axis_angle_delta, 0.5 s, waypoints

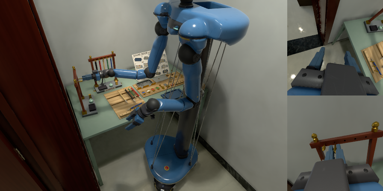R 695 -292 1125, 99 13 0, 13 -99 0, 11. L 421 222 1063, 62 -23 -75, -23 -97 11, 62. Base. Camera 490 962 1851, -17 -77 -61, -97 23 -1

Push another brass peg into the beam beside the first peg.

right position: 0.2 0.2 0.1; rotation: 0.15 -0.66 -0.74 2.7; gripper: 1.0
left position: -0.1 0.0 0.0; gripper: 6.1
base: 0.0 0.0 0.0
